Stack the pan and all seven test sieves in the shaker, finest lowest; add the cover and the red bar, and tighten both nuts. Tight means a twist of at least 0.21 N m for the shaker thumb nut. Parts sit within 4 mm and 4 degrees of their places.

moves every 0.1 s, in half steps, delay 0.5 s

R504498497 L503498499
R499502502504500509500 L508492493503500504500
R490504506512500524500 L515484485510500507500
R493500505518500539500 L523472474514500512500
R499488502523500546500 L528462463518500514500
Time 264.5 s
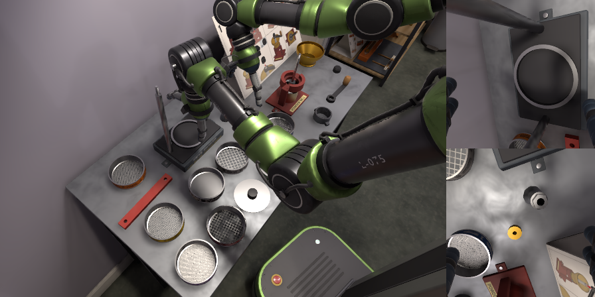C556 R517667416500600500438500578126t500425646i512574647m488574647e578585389 L476667386470588538555548431126t500575645i512426647m488426647e537617310

R508474497524500549500 L534456457519502516500
R518456491523500550500 L536452453513510523500
R525436486523500550500 L537450451506520528500
R524414488524500549500 L532450451498528530500
R515394492524498544500 L528452451491530531500
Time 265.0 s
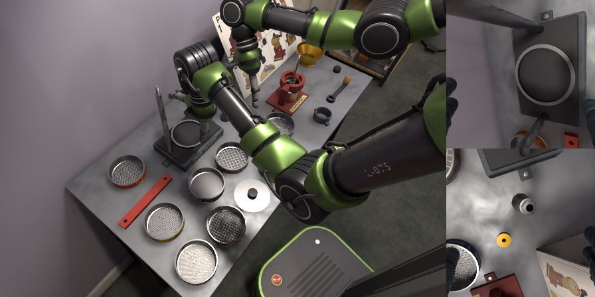C556 R515668417485599507439485578126t500425646i512574647m488574647e585594385 L478664383466584542552554434126t500575645i512426647m488426647e541619305

R509382496529490540500 L520458456484532530500
R505378498535482536500 L515466463481532528500
R510386498543476527500 L511470465479532527500
R514398498547472518500 L510472467477532526500
R522416498553468507500 L510472467474534525500
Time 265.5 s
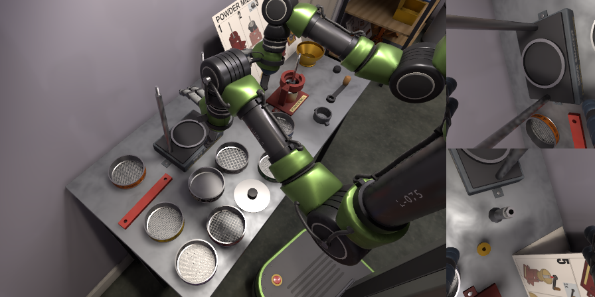C556 R518655415451584524451450572126t500425646i512574647m488574647e608613373 L485653373458574552533566433126t500575645i512426647m488426647e553622291

R529434497555464499500 L508470468472534524500
R535448498556464488500 L506472467469534520500
R543456500556464479500 L503472468468532517500
R549464501557466473500 L501472467468532515500
R555472499556466470500 L500474469466534514500
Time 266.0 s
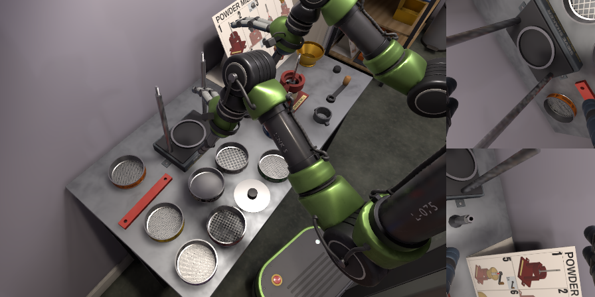C556 R519630415430562536455423545126t500425646i512574647m488574647e619618366 L488645365456573552500558419126t500575645i512426647m488426647e558623283

R556478500552466466500 L499474468465534511500
R559484499549466462500 L499474468466534509500
R558490501543466457500 L497474467467534508500
R558496501537466454500 L496476469467536508500
R556498500533464450500 L494476468468538506500
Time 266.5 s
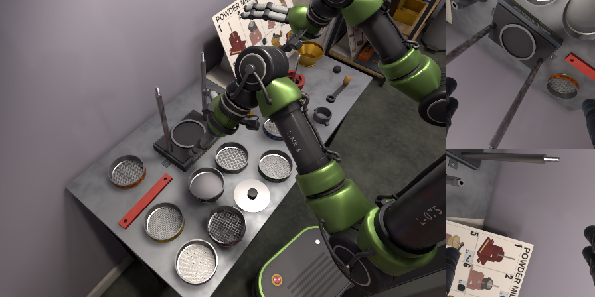C556 R528619415426554539439421496126t500425646i512574647m488574647e624620362 L488640358458578546471536411126t500575645i512426647m488426647e560623281

R555500499529462448500 L492476467469538504500
R554500501525460448500 L492478467468538501500
R554498501522458448500 L492478469470538502500
R555498502520456449500 L492478469470540500500
R555498502518454448500 L492478467471540499500
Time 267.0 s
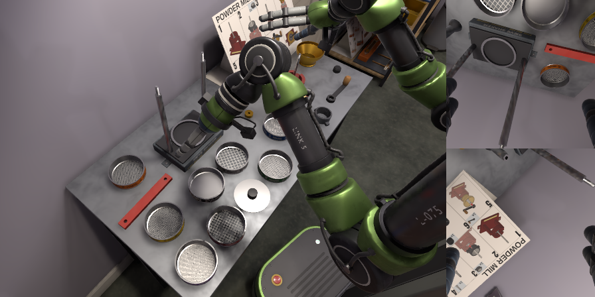C556 R539616416432561540427447458126t500425646i512574647m488574647e630621358 L488635351463586536448513416126t500575645i512426647m488426647e560623281

R555500502515452449500 L491476466472542497500
R554500501511450452500 L491476466475542496500
R554500501508448455500 L491478466476542494500
R555500502505446455500 L491478466477544492500
R555500502502444456500 L491478466478544491500
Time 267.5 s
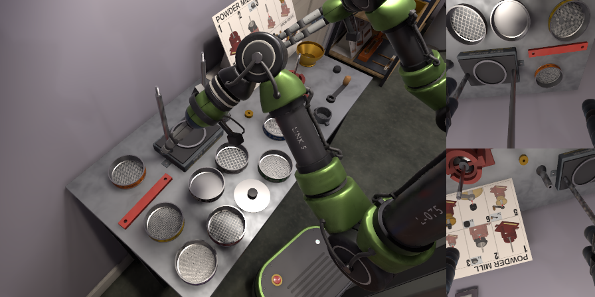C556 R552617416450580533434490425126t500425646i512574647m488574647e632622357 L486630344472593524423493437126t500575645i512426647m488426647e560623281

R555502502499442459500 L490476468480544492500
R555502502495440461500 L490476468482544491500
R555502502492440464500 L491478466483544489500
R555500502490438468500 L491478466484544487500
R555500502487440468500 L490478468487544486500
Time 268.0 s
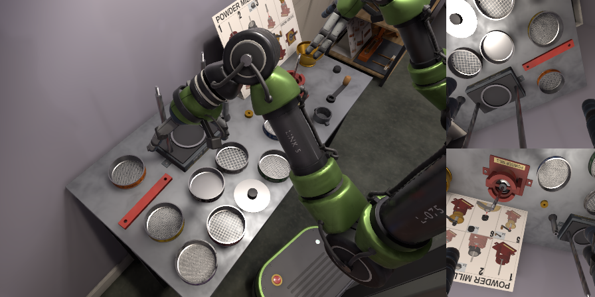C556 R564617416470592523470514406126t500425646i512574647m488574647e636622357 L483625336483598513406488467126t500575645i512426647m488426647e559623283

R548500503486446475500 L492482471490538488500
R539500502488456480500 L494484477494528490500
R527500500492472489500 L498490486497516494500
R514498498496486495500
hold
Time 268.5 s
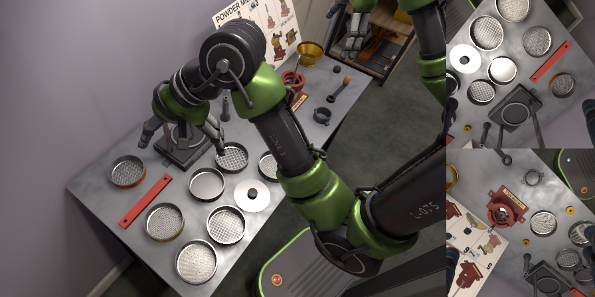C556 R577618416490599509519510402126t500425646i512574647m488574647e638622357 L481621329494600504400494502126t500575645i512426647m488426647e555623286

hold
hold
hold
hold
hold
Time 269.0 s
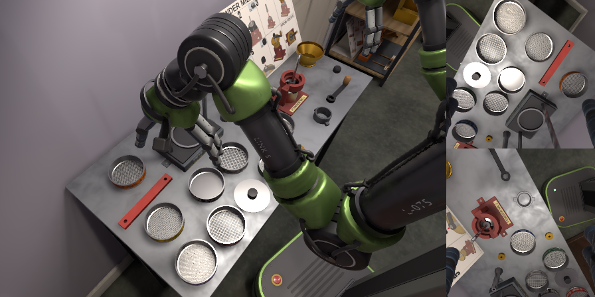C556 R583618417500600500544500410126t500425646i512574647m488574647e637622359 L480618325500600500402500518126t500575645i512426647m488426647e550622289

R504500497 L504498497
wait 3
L503500499
hold
B502501505
B507505519
B514510536
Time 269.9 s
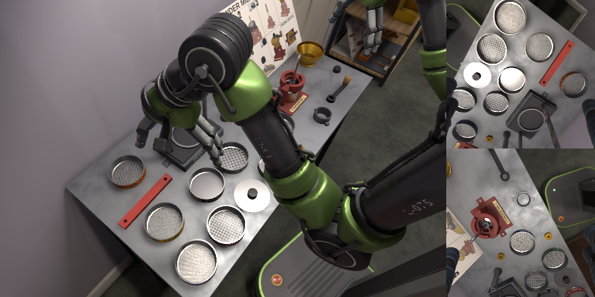C556 R583618416500600500544500410126t500425646i512574647m488574647e637622359 L480618325500600500402500518126t500575645i512426647m488426647e550622288

B520514549
B522516555
B521516552
B517512541
R509496496500500500500 B509506524
hold
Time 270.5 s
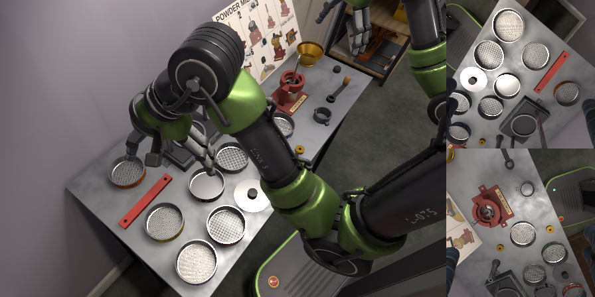C556 R571618415499600500550500414126t500425646i512574647m488574647e630622361 L476618316499600500401499511126t500575645i512426647m488426647e548622286

hold
hold
hold
hold
hold
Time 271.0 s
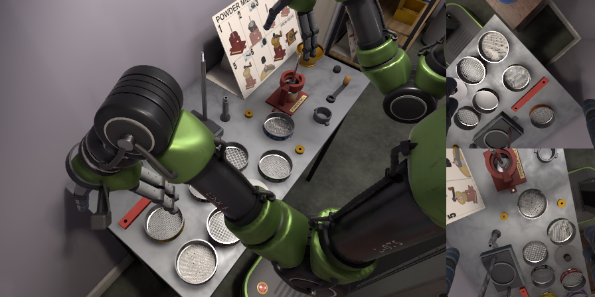C556 R541618410501600500563500422126t500425646i512574647m488574647e609622366 L462619298501600501400501496126t500575645i512426647m488426647e540622278

hold
hold
hold
hold
hold
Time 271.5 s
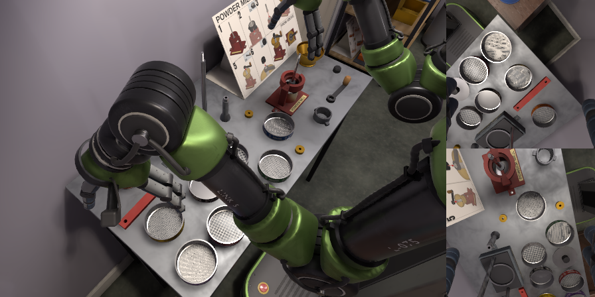C556 R544618410500600500562500422126t500425646i512574647m488574647e609622366 L464618298500600500400500496126t500575645i512426647m488426647e540622278

R500500500
R497502496t500504500i500496500m500496500
R489514483500502500500t500509500i500492500m500492500
R476532467500504500500t500505502i500496501m500496501
R460552447500506500500t500501500i500499500m500499500
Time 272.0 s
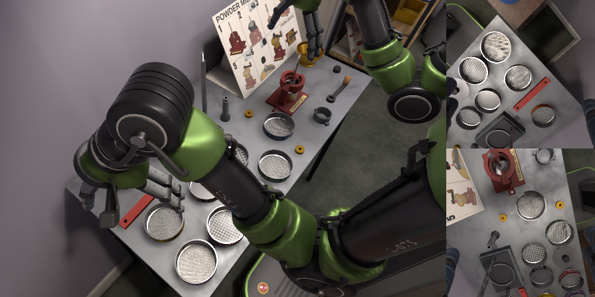C556 R544618410500600500562500422126t500425646i512574647m488574647e609622366 L464618298500600500400500496126t500575645i512426647m488426647e540622278

R447568432500508500500t500503499i500496499m500496499
R439576423500508500500t500502498i500497499m500497499
R435580421500510500500t500503499i500497499m500497499
R435582421501510503500t500503501i500497501m500497501
R435582421501510503500t500513503i500490502m500490502
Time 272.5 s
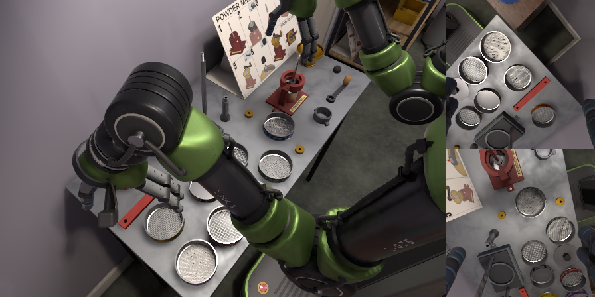C556 R541622407500600500561499421120t500431647i512568647m488568647e610622365 L464618298500600500400500496126t500575645i512426647m488426647e540622278

R438580420499508502500t500501500i500499500m500499500
R438580420499508502500
R435580421499510502500
R435580421499510502500
R435580421499510502500
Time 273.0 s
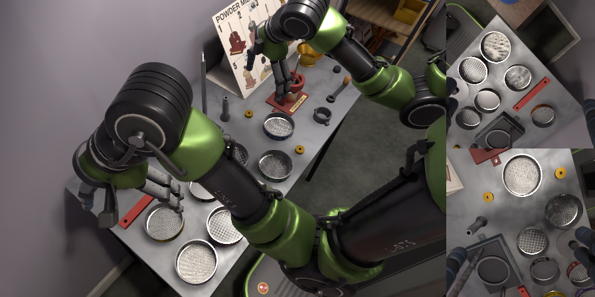C556 R528637392501600500556500417113t500434645i512564647m488564647e612623362 L464618298500600500400500496126t500575645i512426647m488426647e540622278

R435580421499508502500
R435578421499510502500
R438578420499510502500
R438578420499510502500
R439576423499508502500
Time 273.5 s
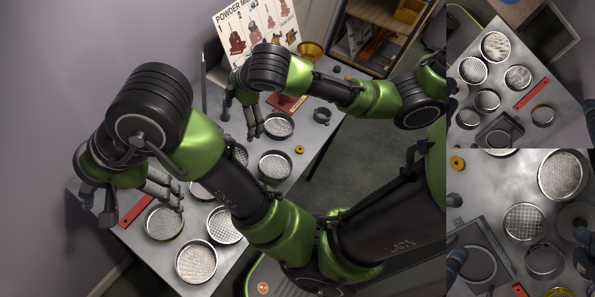C556 R512657373501600500549500413110t500436646i512563647m488563647e605622361 L464618298500600500400500496126t500575645i512426647m488426647e540622278

R447564437499506502500
R462548451499506502500
R479528471
hold
hold
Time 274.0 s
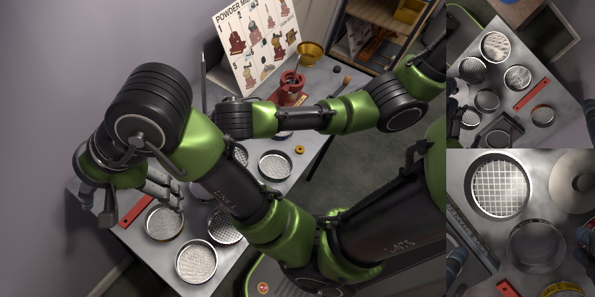C556 R498674357501600500543500410110t500435646i512563647m488563647e591619356 L463618298500600500400500496126t500575645i512426647m488426647e540622278

hold
hold
hold
hold
hold
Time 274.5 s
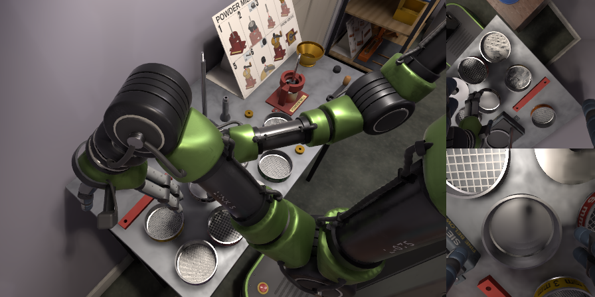C556 R490684347500600500539500408110t500435646i512563647m488563647e580614352 L463618298500600500400500496126t500575645i512426647m488426647e540622278

R504498502
L504498500
hold
R502498501
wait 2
R503518499 L510522498500498500500t500492500i500509500m500509500
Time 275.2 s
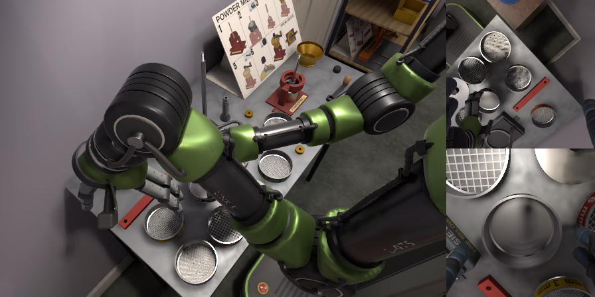C556 R490684347500600500540500408110t500435646i512563647m488563647e580614352 L463618298500600500400500496126t500575645i512426647m488426647e540622278

R504536500 L520548497t500494501i500502501m500502501
R504552500 L531580493500496500500t500491503i500507502m500507502
R504552500t500504500i500496500m500496500 L539602491500494500500t500496499i500503499m500503499
R503540499t500505500i500495500m500495500 L543614491500492500500t500498499i500503499m500503499
R503524499t500505500i500495500m500495500 L545620492499492502500i500501498m500501498
Rt500505500i500499500m500495500 L545620492499492502500t500499500i500500499m500500499
R502502501t500505500i500501500m500495500 L545622492499492502500t500490502i500508502m500508502
